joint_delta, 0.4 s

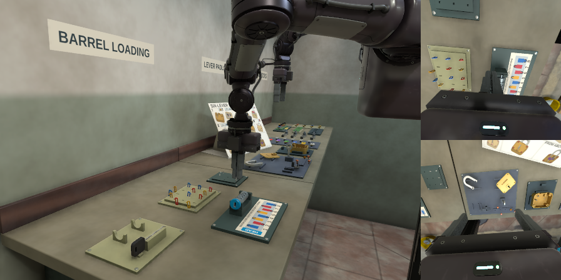R joints -19 131 24 118 -69 33 140, 417 -316 286, 0 0 -100, 0 -100 0, 110. L joints 95 41 -111 110 -72 -3 68, 426 158 87, 0 0 -100, -100 2 0, 2. Torso joints 795. Base. Camera 185 856 325, 42 -89 -19, -90 -43 3

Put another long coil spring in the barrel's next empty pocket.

R497501500499502498500500 L510595465556515476455498 T501
